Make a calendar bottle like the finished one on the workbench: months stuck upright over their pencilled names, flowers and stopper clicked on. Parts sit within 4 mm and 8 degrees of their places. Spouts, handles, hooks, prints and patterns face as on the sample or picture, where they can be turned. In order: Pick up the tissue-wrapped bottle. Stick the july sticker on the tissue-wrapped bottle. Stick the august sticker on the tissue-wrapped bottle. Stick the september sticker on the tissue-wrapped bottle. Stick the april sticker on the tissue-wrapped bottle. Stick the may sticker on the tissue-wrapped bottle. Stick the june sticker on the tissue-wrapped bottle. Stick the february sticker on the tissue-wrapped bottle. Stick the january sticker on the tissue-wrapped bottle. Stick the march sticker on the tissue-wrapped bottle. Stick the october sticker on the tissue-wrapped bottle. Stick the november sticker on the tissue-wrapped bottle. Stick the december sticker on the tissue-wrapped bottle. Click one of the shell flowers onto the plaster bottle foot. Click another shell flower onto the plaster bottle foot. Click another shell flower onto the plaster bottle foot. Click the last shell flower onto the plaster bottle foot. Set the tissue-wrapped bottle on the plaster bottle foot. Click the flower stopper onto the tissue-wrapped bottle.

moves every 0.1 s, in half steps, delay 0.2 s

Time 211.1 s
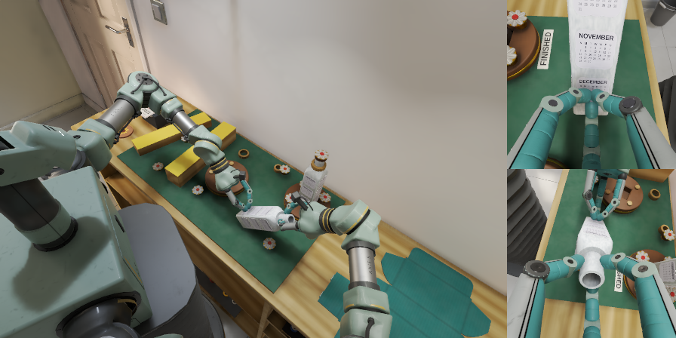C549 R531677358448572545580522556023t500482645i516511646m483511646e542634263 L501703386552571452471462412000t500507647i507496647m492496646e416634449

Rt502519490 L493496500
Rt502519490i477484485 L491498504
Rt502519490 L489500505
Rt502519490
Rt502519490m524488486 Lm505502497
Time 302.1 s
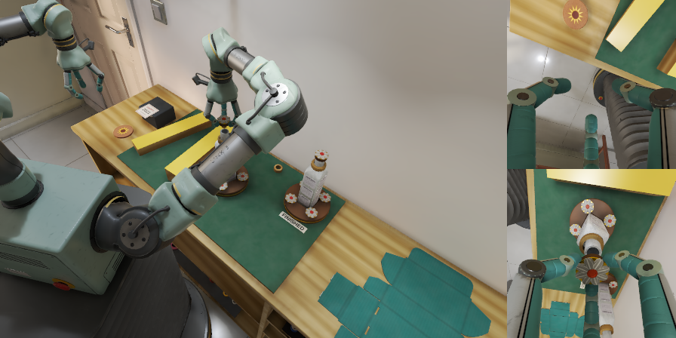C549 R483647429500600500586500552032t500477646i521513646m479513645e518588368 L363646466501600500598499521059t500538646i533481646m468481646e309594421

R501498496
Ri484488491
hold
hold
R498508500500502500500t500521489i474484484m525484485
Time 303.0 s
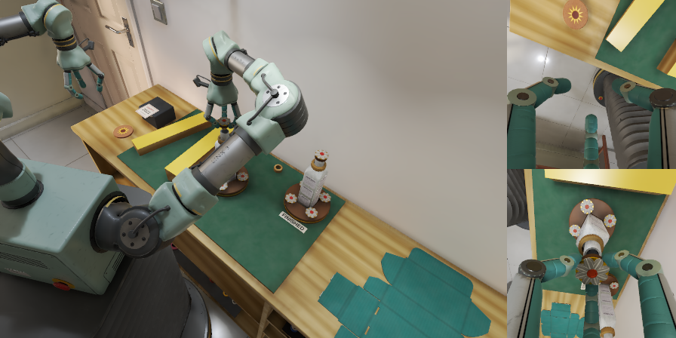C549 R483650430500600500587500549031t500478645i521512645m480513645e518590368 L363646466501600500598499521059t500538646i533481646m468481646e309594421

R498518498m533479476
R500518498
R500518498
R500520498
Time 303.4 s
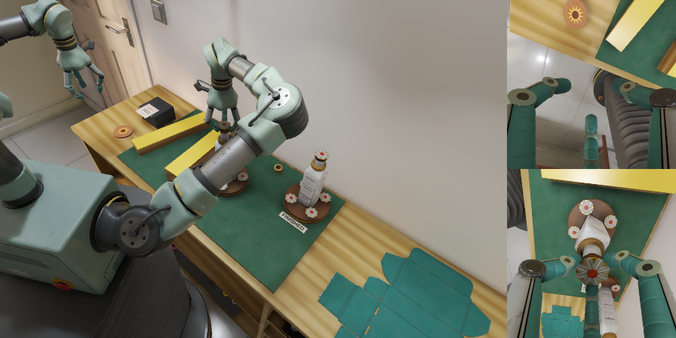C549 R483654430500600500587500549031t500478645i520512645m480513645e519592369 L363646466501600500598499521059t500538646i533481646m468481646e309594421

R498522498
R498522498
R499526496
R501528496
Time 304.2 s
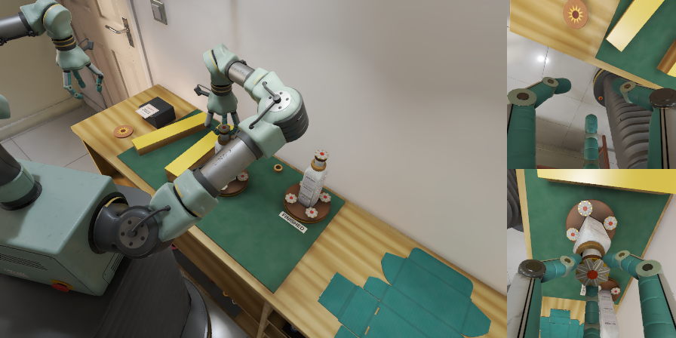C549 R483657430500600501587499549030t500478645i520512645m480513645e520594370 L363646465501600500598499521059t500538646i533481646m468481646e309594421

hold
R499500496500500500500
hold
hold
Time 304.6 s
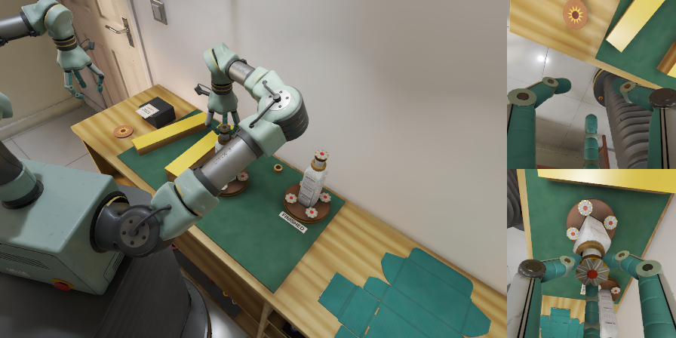C549 R483656430500600500587500549030t500478645i520512645m480513645e519593370 L363646466501600500598499521059t500538646i533481646m468481646e309594421

hold
R500498498t500521489i473484484m527484484 Lt500505500i504497500m495498500
Rt500508497i490494496m510494496 Lt500514500i512493500m488494500
R500496498t500499500i501500500m499500500 Lt500521500i518489500m482490500
Rt500499500i501501500m499501500 Lt500524500i522487500m478487500
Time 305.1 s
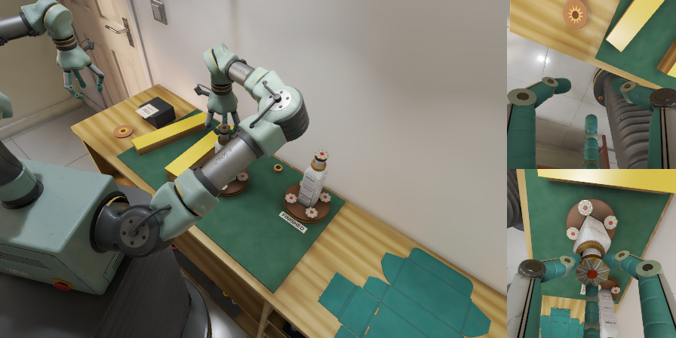C549 R483656430500600501587499549031t500477645i520512645m479513645e520593369 L363646466501600500598499521065t500541646i535480646m465480646e309594421

R498494498t500498500i502502500m498502500 Lt500524500i523487500m477486500
R498490498t500497500i503502500m497502500 Lt500522501i521488500m479488500
R498476498t500486500i512507500m488507500 Lt500514500
R501462494t500478500i518510501m482510501 Lt500507500
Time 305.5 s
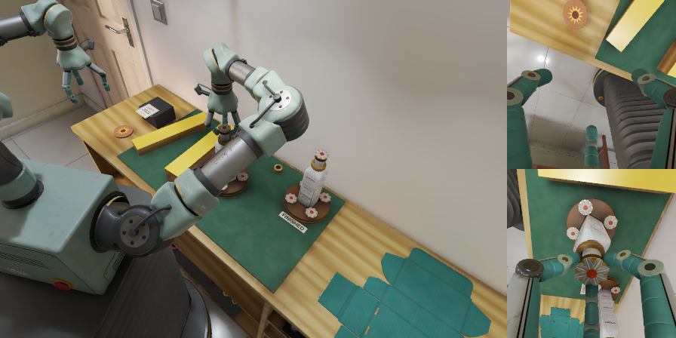C549 R483656430500600500587500549037t500474646i523514645m477514645e519593369 L363646466501600500598499521126t500571647i561464647m438464647e309594421

R515450481t500474501i523512501m477512501
R533448464t500474501i524513501m476513501
R556456443t500474500i524514500m476514500
R572468428t500474499i524514499m477513499
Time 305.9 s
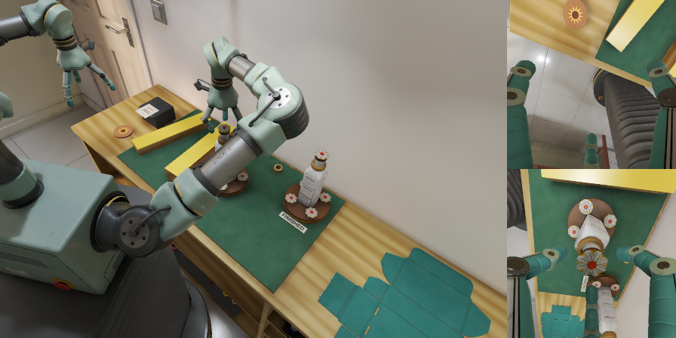C549 R484650429500600500587500549086t500448647i543525647m456525647e520590365 L363646466501600500598499521142t500582647i571459647m429459647e309594421

R580476418i516509499e542502413
R583480416
R580482418t500498500
R578484421e536530422
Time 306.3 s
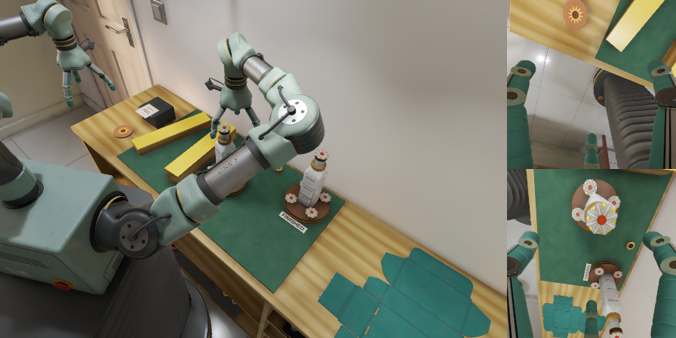C549 R497644416500600501587500549142t500419646i570541646m430540646e528590350 L363646466501600500598499521142t500582647i571459647m429459647e309594421

R567486431e531534435
R554488445e523532454
R530492466e512518476
Re503508495
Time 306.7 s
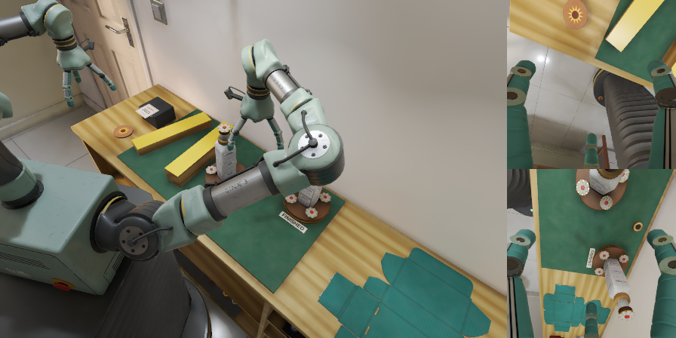C549 R510642403500600501587500549142t500418646i571541646m429541646e534596336 L363646466501600500598499521142t500582647i571459647m429459647e309594421

R501496496
hold
hold
hold
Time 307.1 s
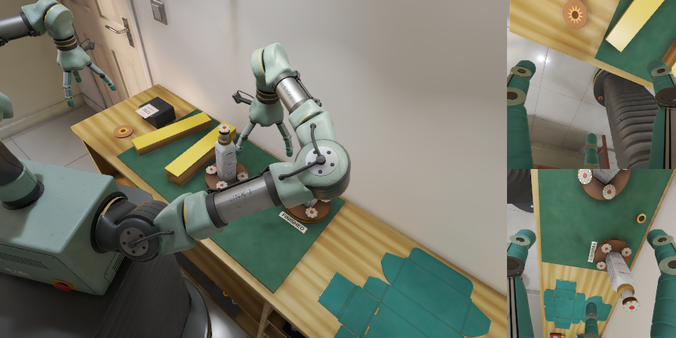C549 R513641400500600500587500549142t500418646i571541646m429541646e535597334 L364646466501600500598500521142t500582647i571459647m429459647e309594421

hold
hold
R497496497 L497498497
hold
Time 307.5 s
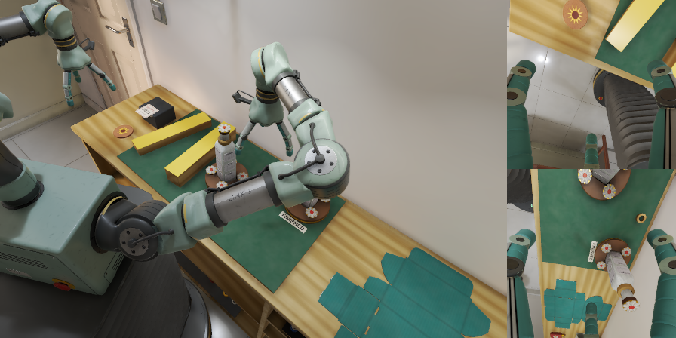C549 R513641400500600500587500549142t500418646i571541646m429541646e535597334 L364646466501600500598500521142t500582647i571459647m429459647e309594421

hold
hold
hold
hold
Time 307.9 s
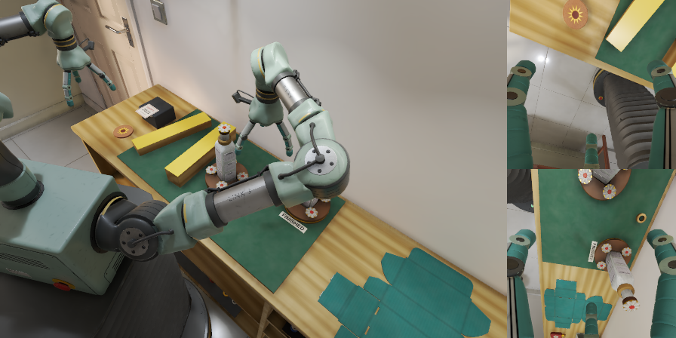C549 R513641400500600500587500549142t500418646i571541646m429541646e535597334 L363646466501600500598500521142t500582647i571459647m429459647e309594421

done
